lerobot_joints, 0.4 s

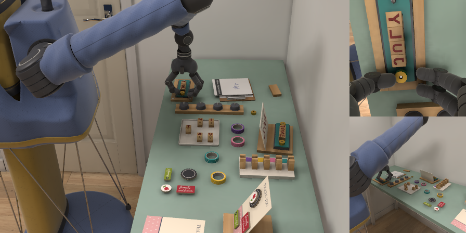R joints 118 2 -113 118 -58 16 -143, 531 154 21, -1 0 -100, 98 -21 -1, 33, tips 0 -31 159, 15 23 159, -15 25 160. Torso joints 525. Base. Camera 575 -1553 985, -5 84 -53, 100 3 -4
{"j1.pos": 118.0, "j2.pos": 2.3, "j3.pos": -112.5, "j4.pos": 118.4, "j5.pos": -58.4, "j6.pos": 15.6, "j7.pos": -143.5, "grip.pos": 21, "thumb_x.pos": 0.0, "thumb_y.pos": -31.0, "thumb_z.pos": 159.3, "index_x.pos": 15.2, "index_y.pos": 23.0, "index_z.pos": 159.4, "middle_x.pos": -15.2, "middle_y.pos": 25.4, "middle_z.pos": 159.8, "t1.pos": 525.4, "forward.pos": 0.0, "left.pos": 0.0, "turn_left.pos": 0.0}

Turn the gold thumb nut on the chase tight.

{"j1.pos": 118.1, "j2.pos": 2.4, "j3.pos": -111.1, "j4.pos": 122.3, "j5.pos": -58.8, "j6.pos": 13.8, "j7.pos": -139.5, "grip.pos": 19, "thumb_x.pos": 0.0, "thumb_y.pos": -26.2, "thumb_z.pos": 158.2, "index_x.pos": 15.2, "index_y.pos": 24.7, "index_z.pos": 159.7, "middle_x.pos": -15.2, "middle_y.pos": 25.4, "middle_z.pos": 159.7, "t1.pos": 525.3, "forward.pos": 0.2, "left.pos": 0.0, "turn_left.pos": 0.0}
